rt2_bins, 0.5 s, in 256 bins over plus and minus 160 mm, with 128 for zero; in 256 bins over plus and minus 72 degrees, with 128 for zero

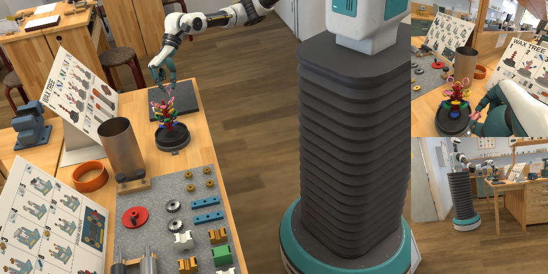R 497 -368 1014, 13 42 -90, 99 -4 12, 7, tips 15 30 124, 15 61 126, 6 44 69, -10 41 62, -21 39 56. Base. Camera 911 726 1657, -34 -72 -60, -83 53 -16

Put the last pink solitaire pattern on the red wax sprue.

0 152 143 142 144 138 97 255 128 128 128 128 128 128 128 128 128 128 128 128 128 128 128 128 128 128
